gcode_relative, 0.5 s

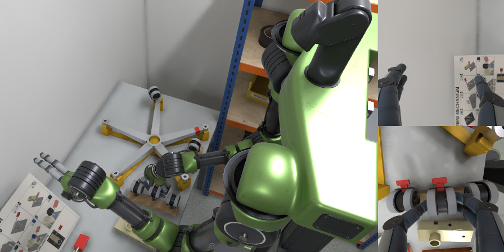R 413 -60 93, 0 4 -100, -100 0 0, 40, tips 0 -27 144, 12 30 147, -12 30 147. L 643 172 430, 87 -23 -43, -42 11 -90, 126, tips 0 75 145, 12 -74 147, -12 -74 147. Base. Camera 141 557 1371, 16 -60 -78, -94 -33 7

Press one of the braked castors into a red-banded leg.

T1 G91 G1 X-4.8 Y-18.5 Z98.8 A-0.5 B0.0 C-2.0 S25.5
